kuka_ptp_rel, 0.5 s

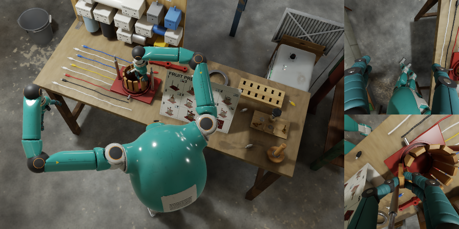R joints 117 43 -81 85 -72 90 -131, 494 -40 187, 0 -1 -100, 95 31 0, 5, tips 0 -12 145, 12 11 146, -12 11 146. L joints 110 108 -67 98 -68 113 -30, 361 469 315, 1 0 -100, 64 -77 1, 126, tips 0 75 145, 12 -74 147, -12 -74 147. Torso joints 457. Base. Camera -490 189 1771, 40 -18 -90, -35 -94 3

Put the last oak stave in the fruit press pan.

R: PTP_REL {A1 -0.95, A2 -0.06, A3 0.09, A4 -0.22, A5 -1.42, A6 -1.90, A7 -0.93}
R: GRIP(0.0)
L: PTP_REL {A1 0.00, A2 -0.06, A3 0.00, A4 -0.05, A5 -0.02, A6 0.01, A7 0.01}
